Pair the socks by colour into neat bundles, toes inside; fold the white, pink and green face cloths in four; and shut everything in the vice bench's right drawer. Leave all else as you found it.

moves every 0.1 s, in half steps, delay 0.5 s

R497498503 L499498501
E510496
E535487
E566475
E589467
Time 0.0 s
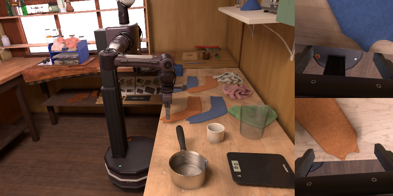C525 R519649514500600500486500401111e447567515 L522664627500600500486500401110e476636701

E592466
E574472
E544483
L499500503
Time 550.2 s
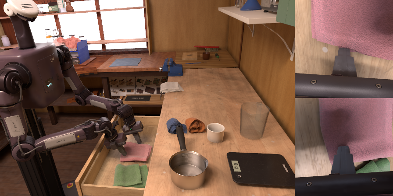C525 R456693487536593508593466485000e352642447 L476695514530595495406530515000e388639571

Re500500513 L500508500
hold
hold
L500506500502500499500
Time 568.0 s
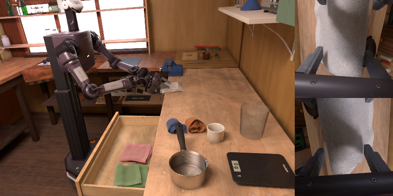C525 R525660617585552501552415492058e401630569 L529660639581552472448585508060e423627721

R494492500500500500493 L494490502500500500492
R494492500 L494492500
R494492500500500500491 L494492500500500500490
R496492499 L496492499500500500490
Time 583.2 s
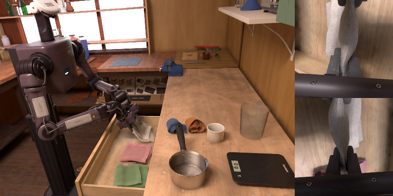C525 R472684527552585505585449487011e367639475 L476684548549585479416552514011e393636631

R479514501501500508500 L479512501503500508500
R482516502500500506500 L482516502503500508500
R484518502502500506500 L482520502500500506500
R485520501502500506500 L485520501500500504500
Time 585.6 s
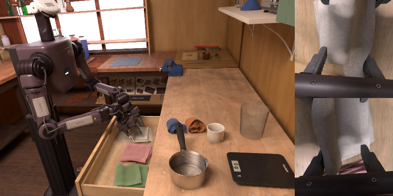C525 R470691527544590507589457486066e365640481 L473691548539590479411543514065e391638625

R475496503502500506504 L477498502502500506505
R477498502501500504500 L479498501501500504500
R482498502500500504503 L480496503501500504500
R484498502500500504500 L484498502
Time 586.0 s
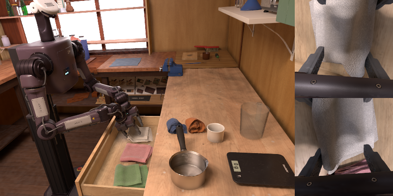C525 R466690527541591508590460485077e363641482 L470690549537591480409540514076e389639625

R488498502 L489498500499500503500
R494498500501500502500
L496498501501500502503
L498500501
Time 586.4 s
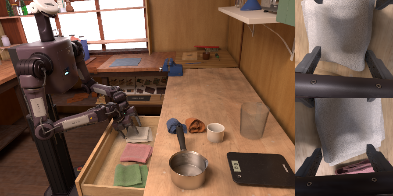C525 R461690528537592508592464485085e360641483 L465690550533592481408536515082e384640623

hold
hold
hold
hold
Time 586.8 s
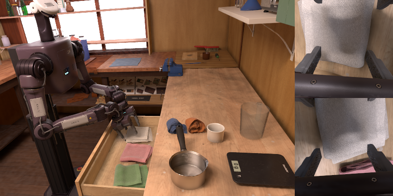C525 R460690528536593508593466485085e359641484 L464690550532593481407535515082e383640622

R498492501 L498490501499500498500
R498482501499500498500 L498480501
R501466502 L498466501
R502452499499500498500 L501452502500498496491
R507440495499500496500 L504440505
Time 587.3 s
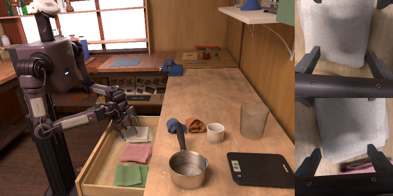C525 R460690528536593508593466485085e359641484 L464690550531593481407534515085e383640622

R512434493497500497503 L507434508502500495483
R517432489497500497500 L506434511502500493500
R520434486497500497500 L504438516502498493490
R522436483497502497500 L502442523502498493500
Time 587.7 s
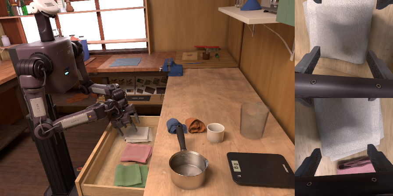C525 R460683528537593508592464485085e359641486 L464683550533592481408536514085e381641620

R523436481497502497500 L503444531503498490494
R526438478495502498500 L503448537503498490500
R529440474494502496503 L503452544504498492495
R530444472496502495500 L503454548504498492500e476500481
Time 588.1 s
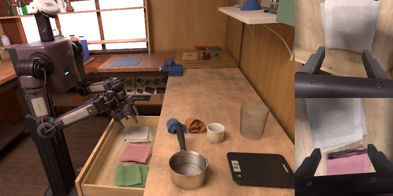C525 R464668526539592506591462486088e362642490 L465669553537591482409540514061e378642614

R531446469497502497500 L504456550503498490496e477498483
R534446466495502498500 L502460552503498490500e477498479
R536450465496502495500 L500462558504498492497e476498475
R536454465496502495500 L497466561504498492500e472496470
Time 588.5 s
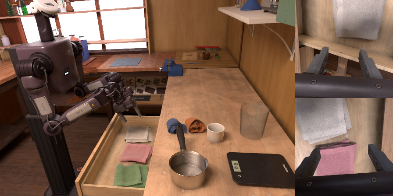C525 R470655521542591502590459486091e369641494 L466657561544589484412546514050e374642610

R533458469497500497503 L494470558504496492500
R520474480 L494482536e484496491
Le495500510
R499498498 L499498503499500498500e499502522
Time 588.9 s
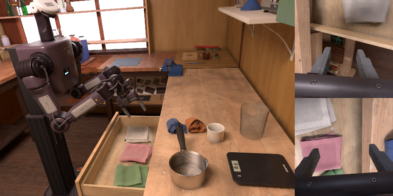C525 R477644514543590500589457486091e376640497 L467649571549586486415550513043e369642606

R511488490499502498500 L495492521500500496497e487500511
R527474475499502496500 L491482546502498495500e476494481
R523476476 L492484541e480494482
L495492517501498497500e490498514
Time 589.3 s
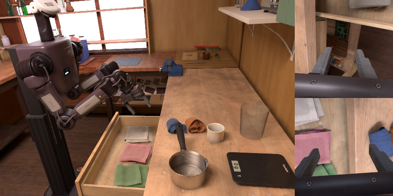C525 R483638509545589498588455487094e384638499 L466644581552585488416553513043e363641601

L497498503e497502539
Le501502542
Le503502537
R499498498 L498500501e504500535
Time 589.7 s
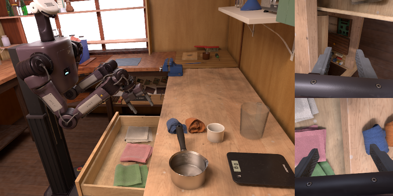C525 R488634505546589497588454486094e389636499 L466642588554583489418555513043e358640600

R509492490497500499500 L495496517e492498507
R520484480 L492490537501500497500e481496471
R518482480499500498500 L490488536502498495500e481496466
R512488487 L492492524e489498483
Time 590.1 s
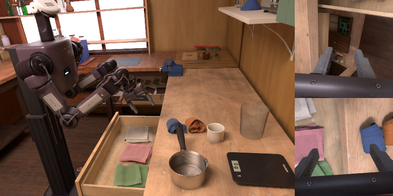C525 R488634505546589497588454486094e389636499 L465642588555583490418556512040e358640608

L495498515e499498496
R499498498 L498498505e503500501
hold
hold
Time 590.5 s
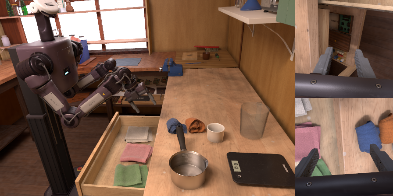C525 R491632502547588496587453487094e392634498 L464640594557582491419557512040e354639605

hold
hold
B502500500
B511497500
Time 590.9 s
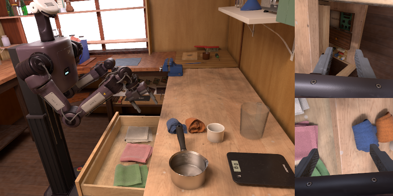C525 R492631501547588496587453487094e393634498 L464640596557582491419558512040e353638604

B524493500
B533491500
B536490500
B531491500
B520495500
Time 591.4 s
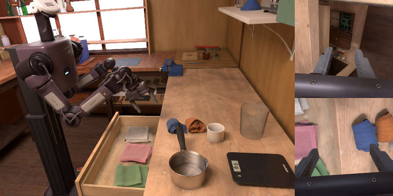C525 R493630501547588496587453487094e394634497 L465639595557581491419558512040e355639604

hold
hold
hold
hold
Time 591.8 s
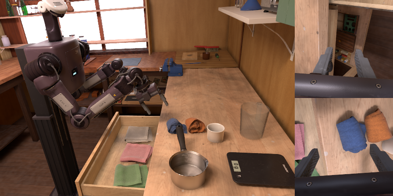C525 R507632495547588496587453487094e405634493 L479640589557582491419557512040e366639599

hold
hold
hold
hold
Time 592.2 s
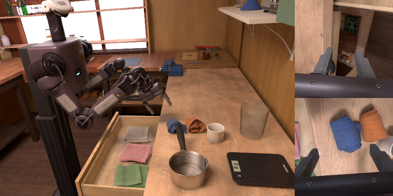C525 R508630494547588496587453487094e410634491 L480639589557581491419558512040e370638597

hold
hold
R504500499501498502500
R509502497500496504500
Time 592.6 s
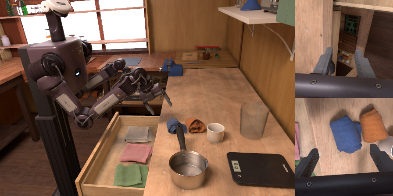C525 R509631494547588496587453487094e410634491 L482640588557582491419557512040e371639597

R515504494498494507500
R520508490497490510497
R524514489499488513500
R528518490499486515500
